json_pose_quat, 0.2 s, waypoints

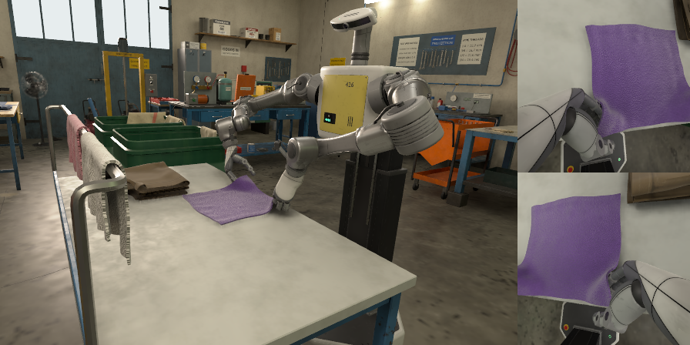R 379 -225 850, -58 61 -54, 61 -10 -78, 30, tips 15 28 135, 25 74 135, 7 74 136, -11 74 131. L 379 20 850, -58 -61 -54, -61 -11 78, 30, tips 15 -27 134, 25 -74 136, 7 -74 135, -12 -74 131. Base. Camera 1077 911 1236, -53 -81 -26, -84 54 4
{"right": {"position": [0.379, -0.225, 0.850], "rotation": [0.472, -0.737, -0.475, 0.092], "gripper": 0.030, "thumb": [0.015, 0.028, 0.135], "index": [0.025, 0.074, 0.135], "middle": [0.007, 0.074, 0.136], "ring": [-0.011, 0.074, 0.131]}, "left": {"position": [0.379, 0.020, 0.850], "rotation": [0.472, 0.738, -0.474, -0.092], "gripper": 0.030, "thumb": [0.015, -0.027, 0.134], "index": [0.025, -0.074, 0.136], "middle": [0.007, -0.074, 0.135], "ring": [-0.012, -0.074, 0.131]}, "base": [0.000, 0.000, 0.000]}

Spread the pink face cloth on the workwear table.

{"right": {"position": [0.379, -0.238, 0.852], "thumb": [0.015, 0.027, 0.135]}, "left": {"position": [0.379, 0.033, 0.851], "index": [0.024, -0.074, 0.136], "middle": [0.007, -0.074, 0.136]}}
